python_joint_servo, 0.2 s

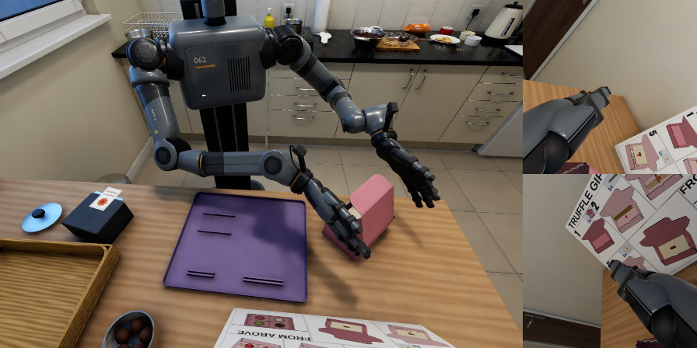R joints 43 6 -49 83 -2 -34 150, 652 214 1058, 27 96 0, 88 -24 -41, 27, tips 58 103 74, 33 143 96, 6 149 106, -22 144 97. L joints -7 49 1 122 34 -35 113, 604 324 1037, 64 -74 -20, -69 -67 28, 28, tips 58 -103 74, 33 -143 96, 6 -153 101, -22 -144 97. Torso joints 656. Camera 884 -88 1481, -66 18 -73, 27 96 -1
right.servo_j([0.743, 0.108, -0.853, 1.451, -0.041, -0.599, 2.613])
right.gripper.move(0.027)
right.move_thumb(0.058, 0.103, 0.074)
right.move_index(0.033, 0.143, 0.096)
right.move_middle(0.006, 0.149, 0.106)
right.move_ring(-0.022, 0.144, 0.097)
left.servo_j([-0.130, 0.856, 0.010, 2.125, 0.594, -0.604, 1.980])
left.gripper.move(0.028)
left.move_thumb(0.058, -0.103, 0.074)
left.move_index(0.033, -0.143, 0.096)
left.move_middle(0.006, -0.153, 0.101)
left.move_ring(-0.022, -0.144, 0.097)
torso.move(0.656)

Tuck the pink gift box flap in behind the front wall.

right.servo_j([0.711, 0.030, -0.821, 1.418, -0.134, -0.608, 2.669])
right.move_index(0.033, 0.142, 0.097)
right.move_middle(0.006, 0.153, 0.102)
left.servo_j([-0.116, 0.636, 0.014, 2.157, 0.317, -0.695, 2.137])
